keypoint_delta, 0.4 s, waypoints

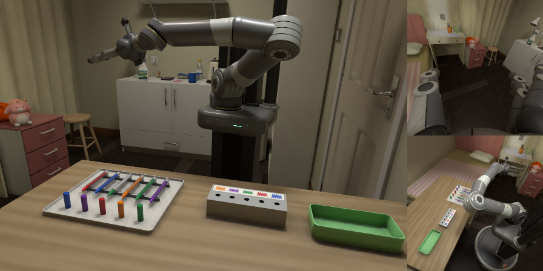R -350 55 1115, -72 29 64, 64 -9 76, 152, tips 0 -93 176, 30 123 158, 0 90 178, -30 123 158. Camera 406, 1 32 95, 100 -2 0

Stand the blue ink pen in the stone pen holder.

R503501496511503505485501487t500512500i500501499m500488500r500501499
